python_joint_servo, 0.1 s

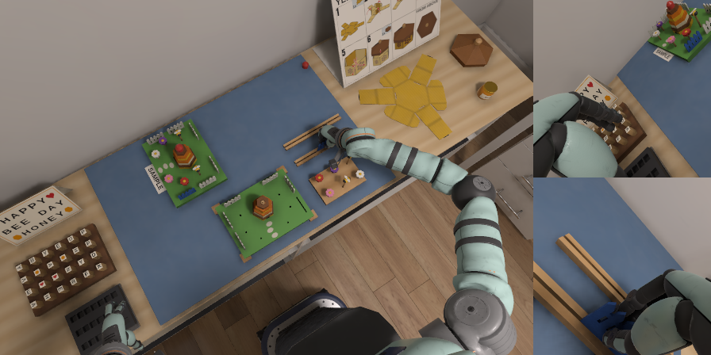R joints 53 60 -52 83 66 -59 57, 609 -322 43, 0 0 -100, 100 0 0, 0, tips 13 34 104, 19 45 105, 5 45 105. L joints 17 122 -12 130 97 -49 65, 419 352 251, 0 0 -100, -100 0 0, 81, tips 13 10 103, 18 -89 104, 3 -89 105. Torso joints 243. Base. Camera 304 80 1098, 27 -17 -95, -52 -85 0
right.servo_j([0.925, 1.050, -0.916, 1.454, 1.158, -1.036, 0.992])
right.gripper.move(0.000)
right.move_thumb(0.013, 0.034, 0.104)
right.move_index(0.019, 0.045, 0.105)
right.move_middle(0.005, 0.045, 0.105)
left.servo_j([0.300, 2.135, -0.206, 2.265, 1.699, -0.850, 1.136])
left.gripper.move(0.081)
left.move_thumb(0.013, 0.010, 0.103)
left.move_index(0.018, -0.089, 0.104)
left.move_middle(0.003, -0.089, 0.105)
torso.move(0.243)
base.move(0.000, 0.000, 0.000)

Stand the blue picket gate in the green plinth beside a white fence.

right.servo_j([0.971, 1.108, -0.895, 1.522, 1.257, -1.111, 0.982])
right.move_thumb(0.014, 0.046, 0.099)
right.move_index(0.018, 0.038, 0.102)
right.move_middle(0.004, 0.038, 0.102)
left.servo_j([0.301, 2.136, -0.208, 2.266, 1.699, -0.849, 1.136])
